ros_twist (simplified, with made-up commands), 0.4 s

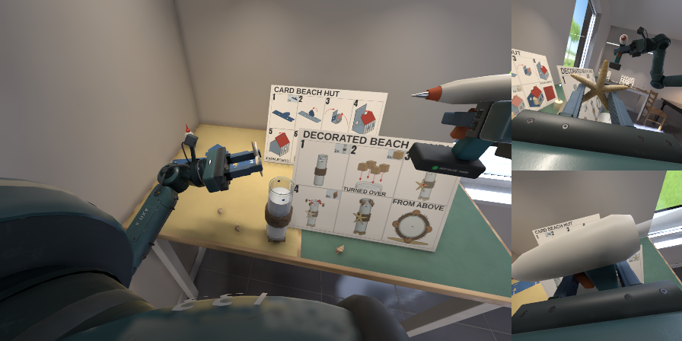R 539 -154 392, 87 24 -43, 26 -96 0, 55. L 437 198 250, 49 -84 22, -87 -49 5, 40. Base. Camera 104 36 566, 65 32 -69, 44 -90 0

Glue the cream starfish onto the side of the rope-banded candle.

right_twist: {linear: {x: 0.000, y: 0.000, z: 0.000}, angular: {x: 0.00, y: 0.00, z: 0.00}}
right_gripper: {position: 0.053}
left_twist: {linear: {x: -0.110, y: 0.032, z: -0.211}, angular: {x: 0.09, y: 0.06, z: 0.18}}
left_gripper: {position: 0.033}
cmd_vel: {linear: {x: 0.000, y: 0.000}, angular: {z: 0.000}}
